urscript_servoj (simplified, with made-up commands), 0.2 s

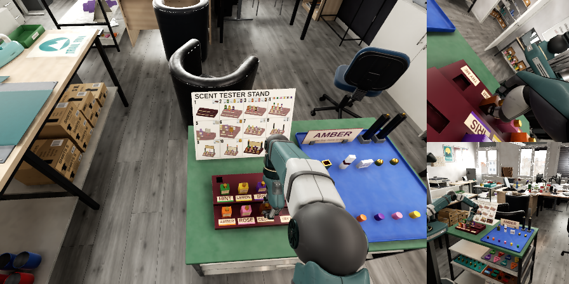R joints -80 59 68 93 164, 147 485 69, -17 -4 -98, 5 -100 3, 17, tips 15 32 124, 20 64 125, 4 64 125. Torso joints 692. Base. Head 87 53. Camera -56 248 776, 3 61 -80, 100 -5 0
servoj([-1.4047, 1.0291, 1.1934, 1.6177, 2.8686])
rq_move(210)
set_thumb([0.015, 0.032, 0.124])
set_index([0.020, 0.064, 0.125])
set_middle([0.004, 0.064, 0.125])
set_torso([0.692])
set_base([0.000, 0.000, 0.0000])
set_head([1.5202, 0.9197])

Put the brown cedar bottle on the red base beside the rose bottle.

servoj([-1.4058, 1.0381, 1.1917, 1.6092, 2.8691])
rq_move(249)
set_thumb([0.015, 0.047, 0.119])
set_index([0.020, 0.053, 0.121])
set_middle([0.004, 0.059, 0.123])
set_base([0.000, 0.000, 0.0001])
